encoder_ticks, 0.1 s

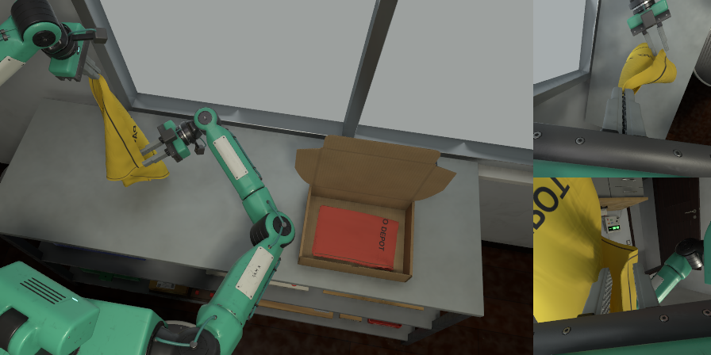R joints 68 19 -59 71 139 -87 104, 590 35 315, -59 78 -21, -80 -61 -1, 26. L joints 128 19 -85 67 109 -105 -36, 623 86 637, 26 -10 -96, -97 -2 -26, 2. Torso joints 712. Base. Camera 9 -415 1457, 45 7 -89, 16 -99 0
2821,2259,1377,2853,3625,1054,3232,26,3502,2269,1085,2811,3288,851,1634,2,712,0,0,2048

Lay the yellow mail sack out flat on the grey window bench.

2820,2259,1377,2856,3624,1056,3232,26,3502,2269,1085,2811,3288,851,1635,4,712,0,0,2048
